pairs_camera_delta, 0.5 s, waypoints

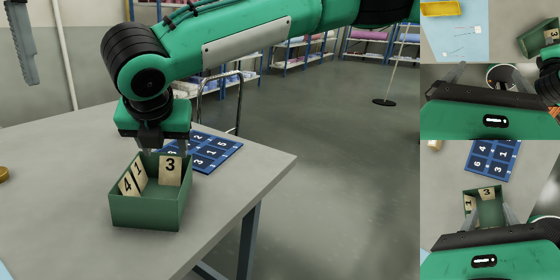R -83 18 497, 2 54 84, 100 5 -6, 58. L -226 -52 230, -2 90 42, 75 -26 60, 110. Camera 348, 3 -90 -43

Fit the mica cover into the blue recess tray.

R: position x=-7 y=+15 z=+14 rotation rx=+0.6 ry=+0.3 rz=+0.3 | L: position x=+0 y=-1 z=+0 rotation rx=+0.0 ry=+0.0 rz=+0.1
